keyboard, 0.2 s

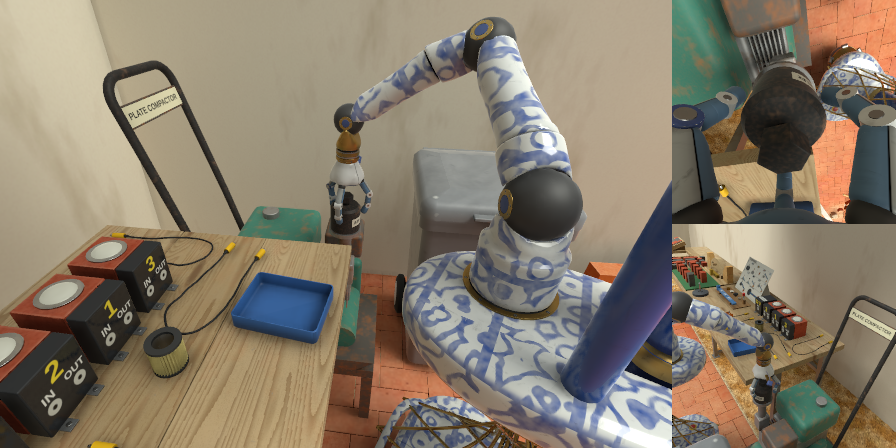R 31 499 851, -1 100 -1, 64 0 -77, 88, tips 0 -53 147, 45 26 147, -44 26 147. Base. Camera 536, 1 54 84, 100 -1 0

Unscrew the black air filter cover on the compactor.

> e17 z13 thumb 0 -2 0 index 2 1 0 middle -2 1 0
